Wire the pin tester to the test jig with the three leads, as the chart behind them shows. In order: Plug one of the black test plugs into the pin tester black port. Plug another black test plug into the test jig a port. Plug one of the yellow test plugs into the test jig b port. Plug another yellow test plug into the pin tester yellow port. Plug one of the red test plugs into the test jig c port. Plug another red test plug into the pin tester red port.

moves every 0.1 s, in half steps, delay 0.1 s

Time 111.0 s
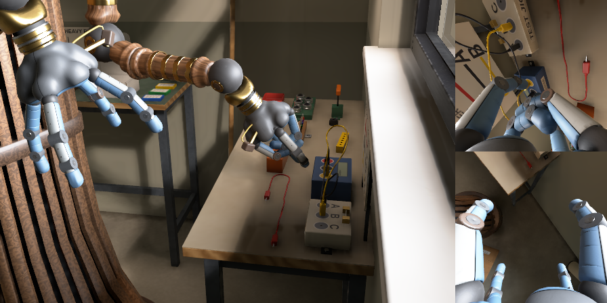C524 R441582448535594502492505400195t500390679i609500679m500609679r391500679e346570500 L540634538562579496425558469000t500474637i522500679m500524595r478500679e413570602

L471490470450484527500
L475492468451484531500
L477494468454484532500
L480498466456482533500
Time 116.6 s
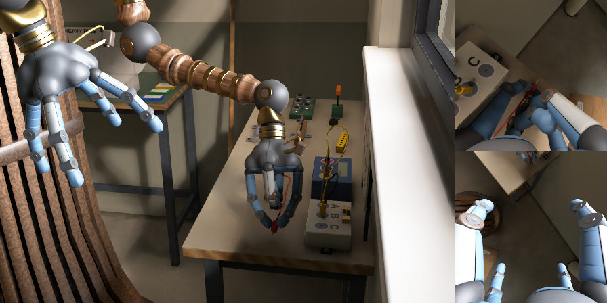C524 R442582448535594502492505400195t500390679i609500679m500609679r391500679e346570500 L522649494500585447466450420000t500474637i513502681m500524595r486502681e439569592

L506468494537532467500
L511470494537532465500
L511474494535532465500
L511474494535530465500
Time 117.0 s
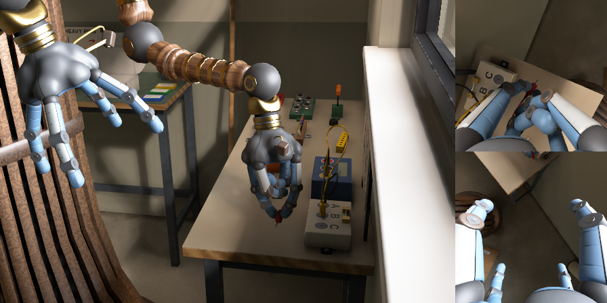C524 R442583448535594502492505400195t500390679i609500679m500609679r391500679e346570500 L525643494513595471438485423000t500474637i513502681m500524595r486502681e442569589

L515478493537530465500
L519482494537532465500
L519486494535532465500
L523488492534532463500
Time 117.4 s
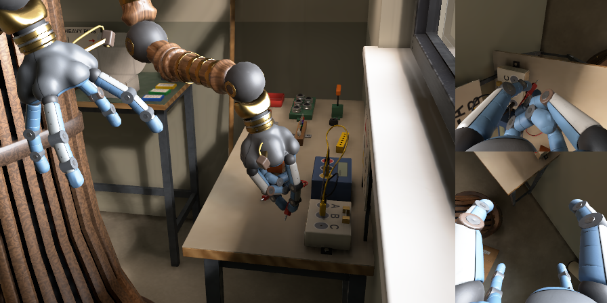C524 R442582448535594502492505400195t500390679i609500679m500609679r391500679e346570500 L529639493534594492423523441000t500474637i513502681m500524595r486502681e445567585

L525494494534530463500
L527496493535530465500
L530502494535532465500
L530512496533530466500e522492484
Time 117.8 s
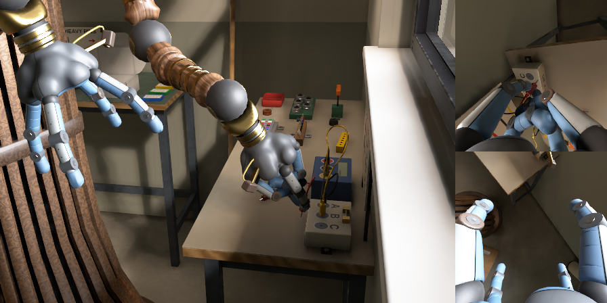C524 R442582448535594502492505400195t500390679i609500679m500609679r391500679e346570500 L536637492557582505422556471000t500474637i513502681m500524595r486502681e448566581

L531524498523522475500
L528532501513512487500
L515524501504506494500
L503510503
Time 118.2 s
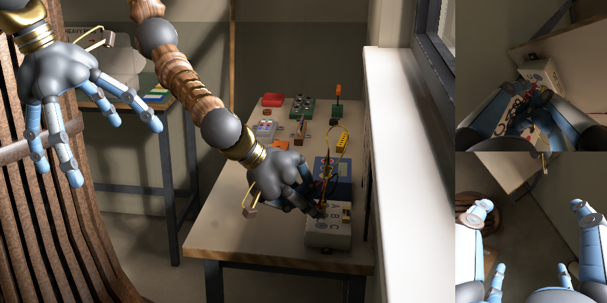C524 R442582448535594502492505400195t500390679i609500679m500609679r391500679e346570500 L543642491570571509429570491000t500474637i513502681m500524596r486502681e452564577

L499502503
hold
hold
hold
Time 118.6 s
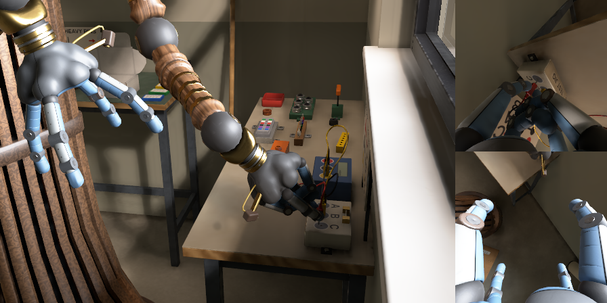C524 R442582448535594502492505400195t500390679i609500679m500609679r391500679e346570500 L543643491570571508430570492000t500474637i513502681m500524595r486502681e453564577

L501502504493498498500
L504502507488498496500
L504504507
L504504507
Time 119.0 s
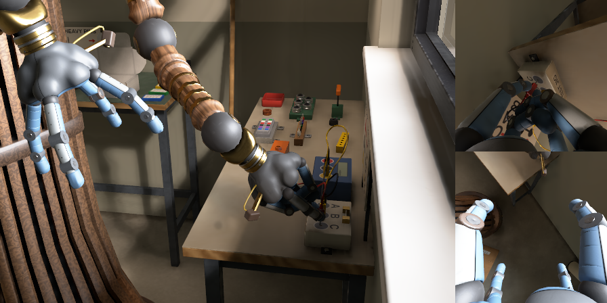C524 R442583448535594502492505400195t500390679i609500679m500609679r391500679e346570500 L544644492571570506431571487000t500474637i513502681m500524596r486502681e451565578

L504502505
L504504505
L499504503
L496504501
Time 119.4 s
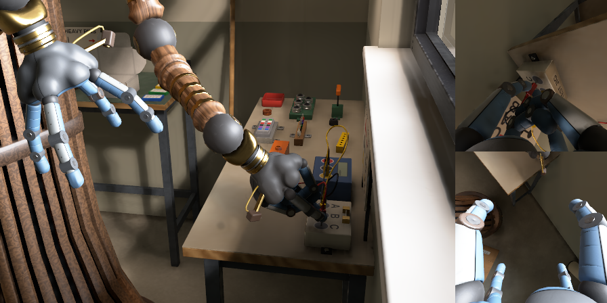C524 R442582448535594502492505400195t500390679i609500679m500609679r391500679e346570500 L545645492571570505431571487000t500474637i513501681m500524595r486502681e451565579

hold
hold
hold
hold
L499504503
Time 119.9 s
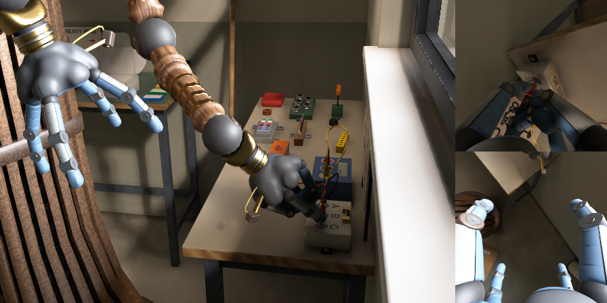C524 R442582448535594502492505400195t500390679i609500679m500609679r391500679e346570500 L545645492571570505431571487000t500474637i513501681m500524595r486501681e451565578

L499506503
L499508503
L499510503
L499510503
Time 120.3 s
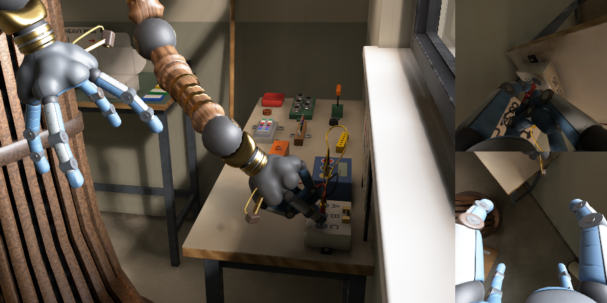C524 R442582448535594502492505400195t500390679i609500679m500609679r391500679e346570500 L544646492571570505431571487000t500474637i513500681m500524595r486500681e451565578

hold
hold
Li504500500r496500500
Li506500500r494500500
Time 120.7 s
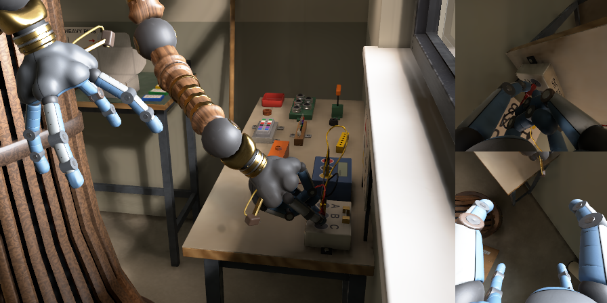C524 R442582448535594502492505400195t500390679i609500679m500609679r391500679e346570500 L544647492572570505431572487000t500474637i513500681m500524594r486500681e452565578

Li508500501r492500501
Lr495500501
Li501500500r499500500
Li499500499r502500499
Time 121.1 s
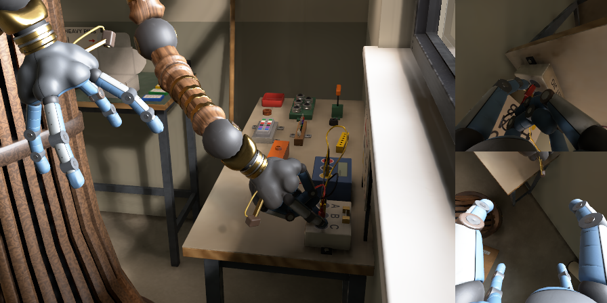C524 R442582448535594502492505400195t500390679i609500679m500609679r391500679e346570500 L545648492571570505431571487000t500474637i521499681m500524595r479500681e452565578

Li499500498r502500498
Lr501500498
hold
hold
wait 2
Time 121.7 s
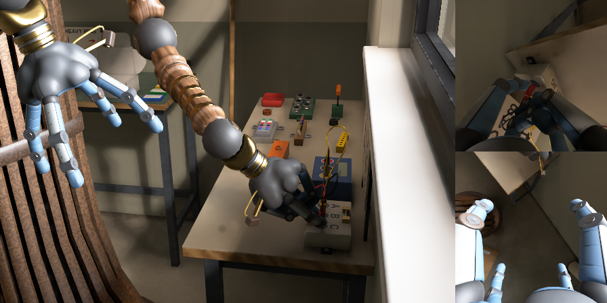C524 R442582448535594502492505400195t500390679i609500679m500609679r391500679e346570500 L544648492571570505431571487000t500474637i520499679m500524595r481500679e452565578

L501486504
L506476504
L506472504
L505474503499500498500
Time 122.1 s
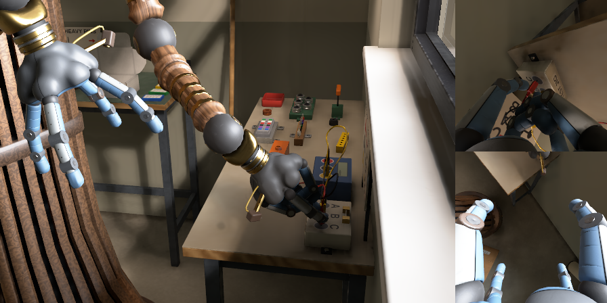C524 R442582448535594502492505400195t500390679i609500679m500609679r391500679e346570500 L545644492571570505431571487000t500474637i520499679m500524595r481500679e451565579

L503484503
hold
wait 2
Li490501497r509500498
hold
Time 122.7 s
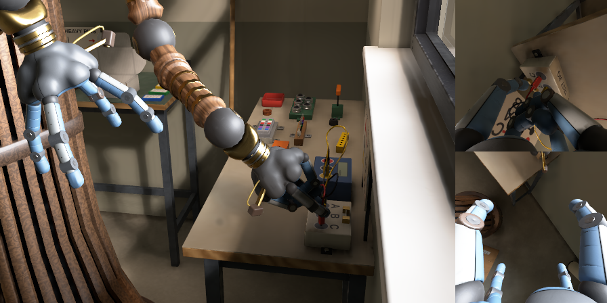C524 R442582448535594502492505400195t500390679i609500679m500609679r391500679e346570500 L546642493572570505431572487000t500474637i520499679m500524594r481500679e451565579

Li490500497r509500498
Li490500496r511500496
Li489500496r511500496
Li489500496r512500495
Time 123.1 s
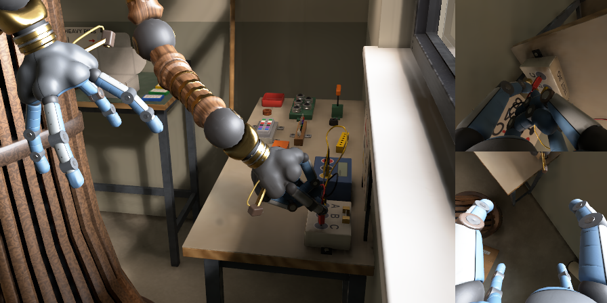C524 R442582448535594502492505400195t500390679i609500679m500609679r391500679e346570500 L546642493572569505431572487000t500474637i511500677m500524595r489500678e451565579

Li488500494r513500493
Li485500491r516501490
Li483501489r517501489
Lr517502489
R499498503
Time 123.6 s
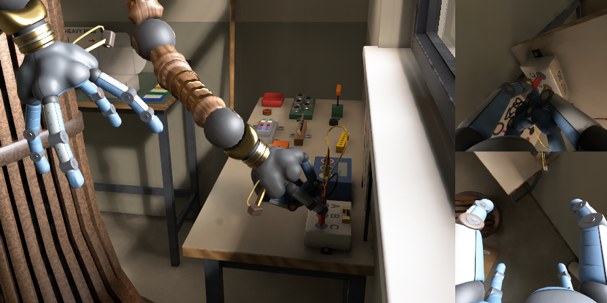C524 R442582448535594502492505400195t500390679i609500679m500609679r391500679e346570500 L546642493572569505431572487000t500474637i510500678m500524595r490500678e451565579

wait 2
L498508501
L498516501
L497522503
L495526504499500503500
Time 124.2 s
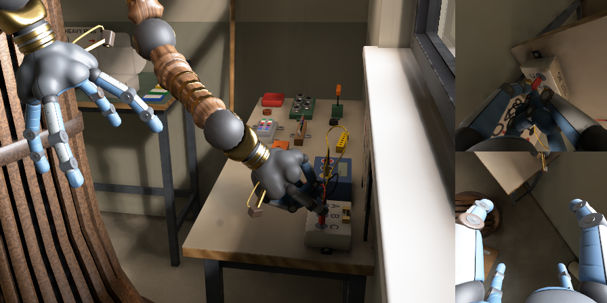C524 R442582448535594502492505400195t500390679i609500679m500609679r391500679e346570500 L546643492572569505432572487000t500474637i509497678m500524595r490497678e451565579

L496528506i491506495r509506495
L498530507i486511491r515511490
L498528507i483512489r517512489
L498526507i483512489r517512489
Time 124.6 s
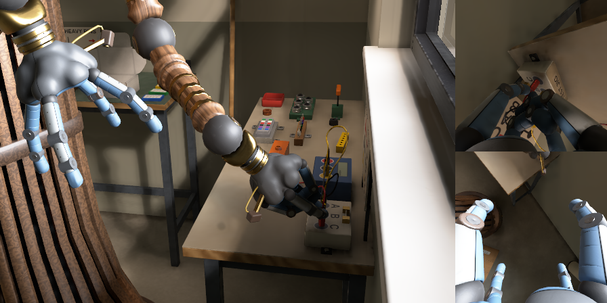C524 R441582448535594502492505400195t500390679i609500679m500609679r391500679e346570500 L545645492572569505432572487000t500474637i510494678m500524595r490493677e451565578

L500526506
L500526506r516512490
hold
hold
Li508500501r492500501
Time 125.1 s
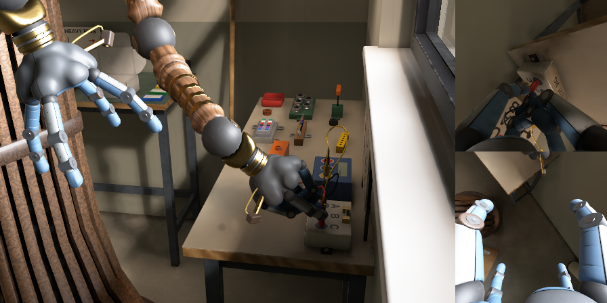C524 R441582448535594502492505400195t500390679i609500679m500609679r391500679e346570500 L545646492573569505432572487000t500474637i510494677m500524595r490493676e452565578

hold
Li508501501r492501501
Li508507501r492507501
Li508507500r492504500
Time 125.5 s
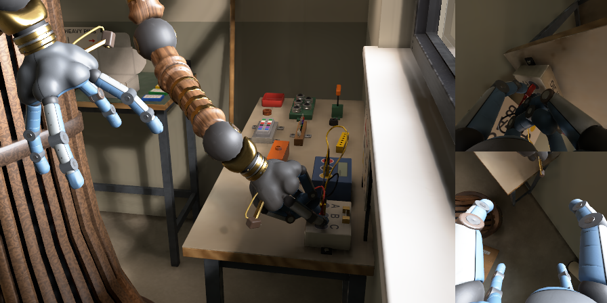C524 R442583448535594502492505400195t500390679i609500679m500609679r391500679e346570500 L545649492571570505431571487000t500474637i518494677m500524595r483492676e452565578

Li507504500r494503501
Li503502501r496503502
Li500501501r499503502
Lr501503502
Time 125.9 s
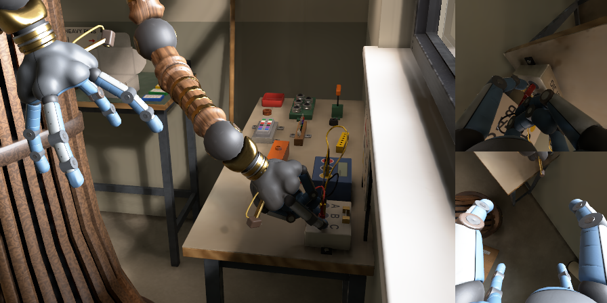C524 R441582448535594502492505400195t500390679i609500679m500609679r391500679e346570500 L545649493571570505431571487000t500474637i524499678m500524595r477497677e452565578

Li499501501r501502501
hold
hold
L469478502r500501500
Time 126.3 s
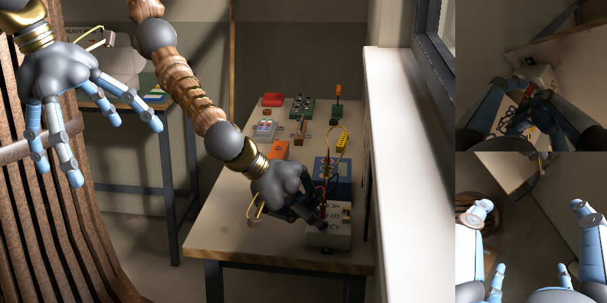C524 R442582448535594502492505400195t500390679i609500679m500609679r391500679e346570500 L545649493571570505431571487000t500473637i523500679m500524595r478499679e452565578

L440458503501500502500
L426448518496498512500
L429446534492494526500
L453456554491492537500
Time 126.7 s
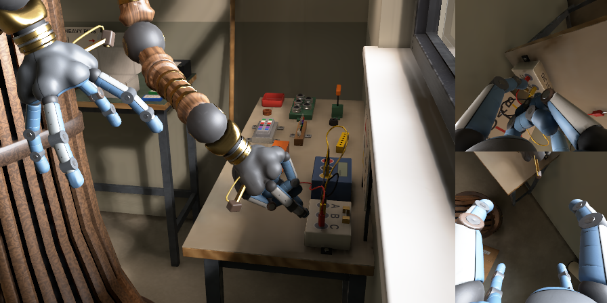C524 R442582448535594502492505400195t500390679i609500679m500609679r391500679e346570500 L533641495566575503426566485000t500474637i523500679m500525594r477500679e443568583

L480472566489492544500i499500500
L498486570488490546500t500492485
L506492570488490546500
L509492566489490548500
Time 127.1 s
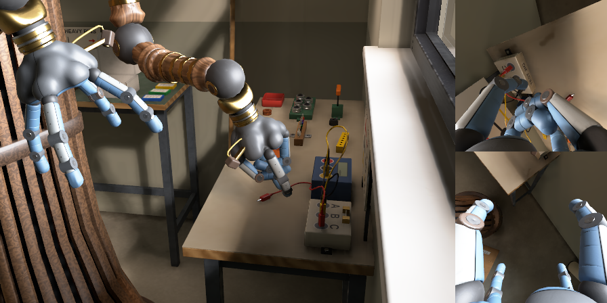C524 R442582448535594502492505400195t500390679i609500679m500609679r391500679e346570500 L527636508539592499411538475000t500474637i522500679m500524595r477500679e435570591

L509492565489490548500
L508492563486490547500
L508494563486488547500
L509496565487488549500
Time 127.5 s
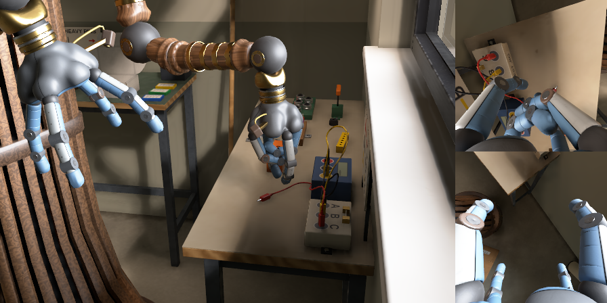C524 R442582448535594502492505400195t500390679i609500679m500609679r391500679e346570500 L528635521506599490406502466000t500473637i522500679m500525594r478500679e440569592

L509494565486486547500
L509496565484482546500
L508498567484480546500
L507502571481478544500
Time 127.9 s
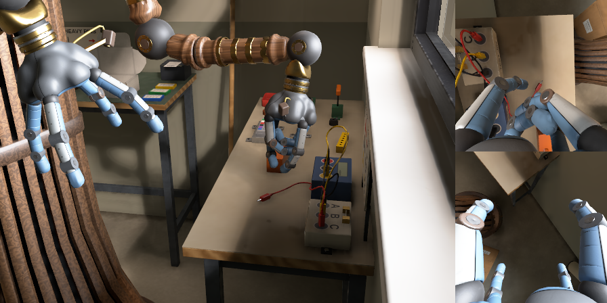C524 R442582448535594502492505400195t500390679i609500679m500609679r391500679e346570500 L528635535475594477416467457000t500474637i522500679m500524595r478500679e449568594

L505512572481476544500
L502534565482474540500
L500556551482472535500
L497564528487480525500
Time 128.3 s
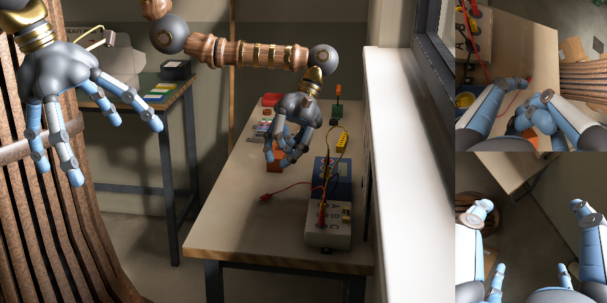C524 R442582448535594502492505400195t500390679i609500679m500609679r391500679e346570500 L528640549454577456440437451000t500473637i522500679m500524594r478500679e459565597

L494558508494490513500
L494536500
L496512499502498499500
hold
